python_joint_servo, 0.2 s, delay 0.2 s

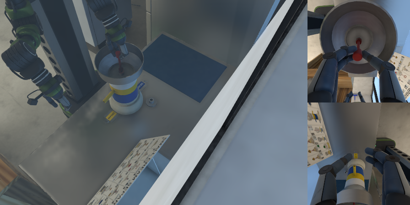R joints 32 0 118 22 -84 149, 456 -408 1092, 0 0 -100, -100 -6 0, 30, tips 0 -24 146, 12 23 147, -12 23 146. L joints -43 19 101 -21 -88 -151, 494 -110 1137, -3 1 -100, 99 -15 -3, 10, tips 0 14 144, 12 -13 145, -12 -14 145. Torso joints 821. Base. Camera 1004 -580 1844, -31 44 -85, 81 58 1
right.servo_j([0.562, 0.001, 2.062, 0.391, -1.469, 2.598])
right.gripper.move(0.030)
right.move_thumb(0.000, -0.024, 0.146)
right.move_index(0.012, 0.023, 0.147)
right.move_middle(-0.012, 0.023, 0.146)
left.servo_j([-0.747, 0.336, 1.768, -0.365, -1.528, -2.641])
left.gripper.move(0.010)
left.move_thumb(0.000, 0.014, 0.144)
left.move_index(0.012, -0.013, 0.145)
left.move_middle(-0.012, -0.014, 0.145)
torso.move(0.821)
base.move(0.000, 0.000, 0.000)

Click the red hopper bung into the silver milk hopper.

right.servo_j([0.561, 0.002, 2.061, 0.390, -1.469, 2.598])
left.servo_j([-0.748, 0.328, 1.757, -0.365, -1.512, -2.634])
left.gripper.move(0.000)
left.move_thumb(0.000, -0.014, 0.130)
left.move_index(0.012, 0.013, 0.131)
left.move_middle(-0.012, 0.014, 0.130)
